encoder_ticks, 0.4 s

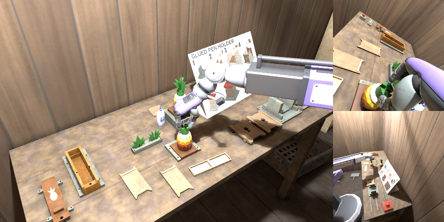R joints -46 83 132 27 -57 -48, 466 547 122, -1 -1 -100, 9 100 -1, 8, tips 15 27 121, 15 66 123, 7 33 70, -8 29 64, -17 31 56. Torso joints 697. Base. Camera -199 818 756, 75 -23 -62, -29 -96 -1
1527,2995,132,2356,1401,1499,8,15,27,121,15,66,123,7,33,70,-8,29,64,-17,31,56,697,0,0,2048

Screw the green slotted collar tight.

1432,2990,99,1889,1502,2326,0,17,41,117,17,51,119,7,33,70,-8,29,63,-16,30,58,697,0,0,2048
